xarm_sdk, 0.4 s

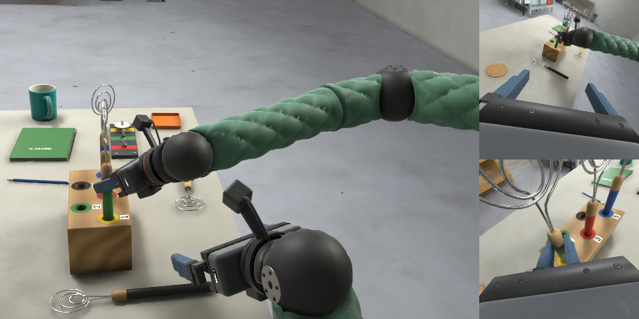R 945 287 178, 85 17 -50, 20 -98 0, 19. L 517 458 304, 83 -40 -40, -38 -92 13, 110. Camera 82 1008 750, 55 -72 -42, -78 -62 5
right.set_servo_cartesian([945.1, 286.9, 177.7, 180.0, -59.9, 11.6])
right.set_gripper_position(147)
left.set_servo_cartesian([517.1, 458.3, 304.3, 162.5, -65.3, -6.4])
left.set_gripper_position(850)

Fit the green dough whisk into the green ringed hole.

right.set_servo_cartesian([945.9, 286.6, 253.7, 180.0, -59.9, 11.6])
right.set_gripper_position(0)
left.set_servo_cartesian([516.9, 458.5, 304.3, 162.6, -65.4, -6.5])
